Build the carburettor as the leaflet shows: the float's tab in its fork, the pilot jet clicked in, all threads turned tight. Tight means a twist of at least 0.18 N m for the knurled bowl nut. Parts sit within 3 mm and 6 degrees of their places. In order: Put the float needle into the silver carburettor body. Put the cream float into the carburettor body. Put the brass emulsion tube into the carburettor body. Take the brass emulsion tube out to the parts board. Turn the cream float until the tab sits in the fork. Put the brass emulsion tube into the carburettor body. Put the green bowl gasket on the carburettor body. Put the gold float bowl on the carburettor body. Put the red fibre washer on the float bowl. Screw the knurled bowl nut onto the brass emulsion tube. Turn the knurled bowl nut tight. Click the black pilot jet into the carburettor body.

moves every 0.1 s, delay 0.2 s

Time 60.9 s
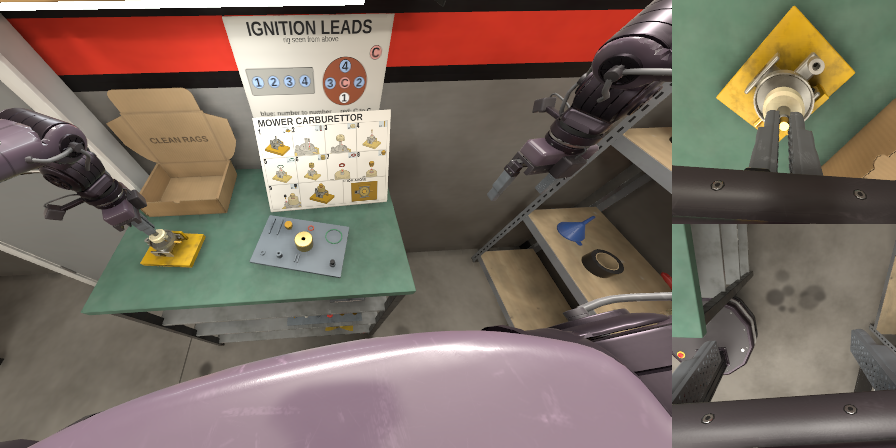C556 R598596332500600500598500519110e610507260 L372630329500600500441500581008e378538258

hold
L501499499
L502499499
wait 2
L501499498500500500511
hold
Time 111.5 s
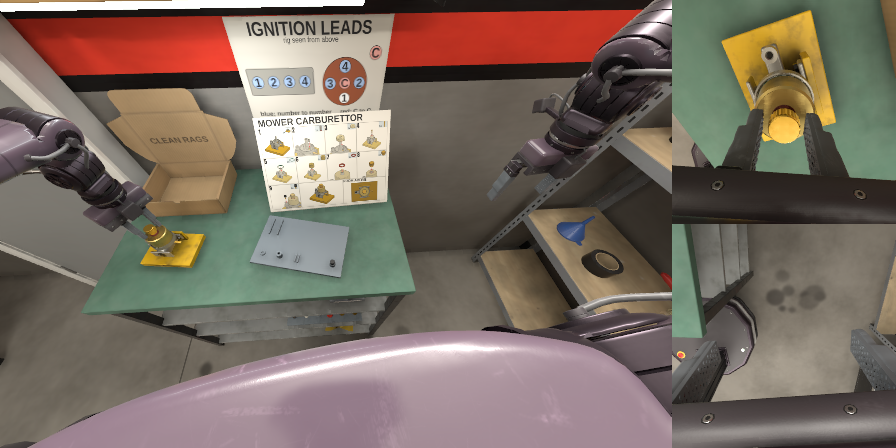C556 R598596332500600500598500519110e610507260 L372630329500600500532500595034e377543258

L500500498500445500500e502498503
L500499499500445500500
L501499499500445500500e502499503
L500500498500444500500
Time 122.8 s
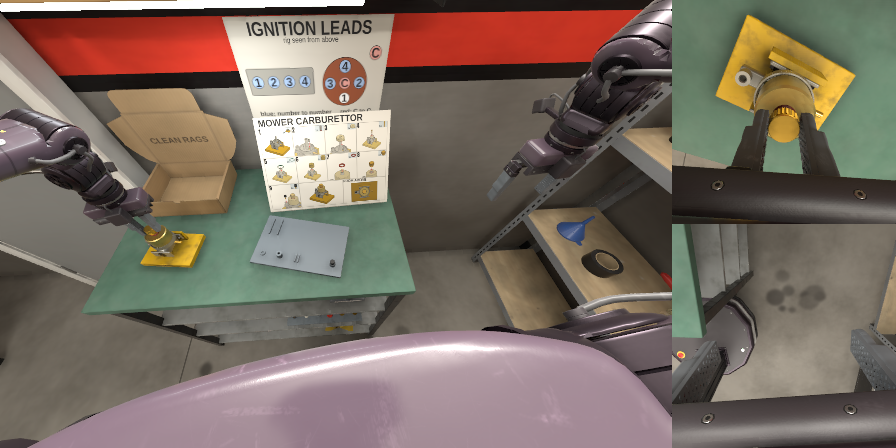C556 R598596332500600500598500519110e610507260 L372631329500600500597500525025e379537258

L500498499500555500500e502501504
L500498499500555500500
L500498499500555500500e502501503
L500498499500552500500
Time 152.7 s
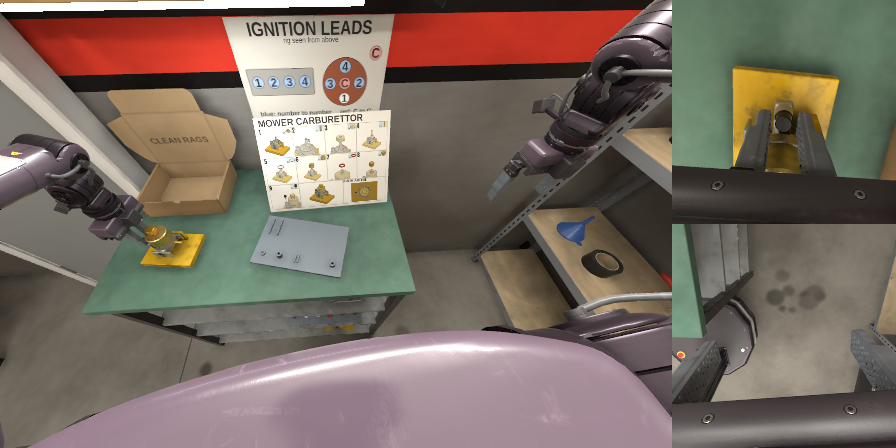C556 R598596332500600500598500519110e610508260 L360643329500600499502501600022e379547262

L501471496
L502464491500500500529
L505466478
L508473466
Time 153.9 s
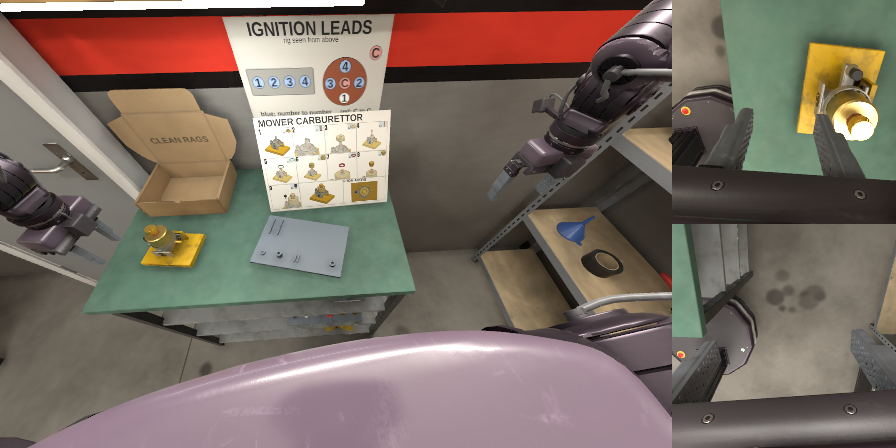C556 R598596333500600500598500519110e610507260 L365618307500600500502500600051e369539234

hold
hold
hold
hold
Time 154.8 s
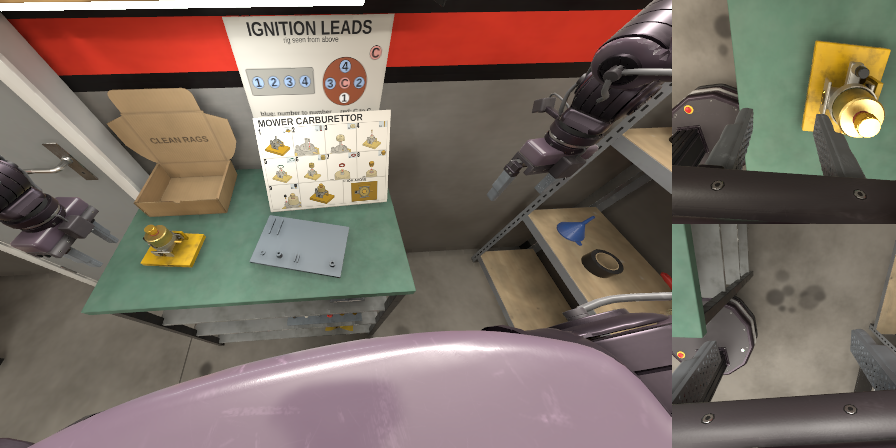C556 R598596333500600500598500519110e610507260 L366617305500600500502500600051e369537233

done
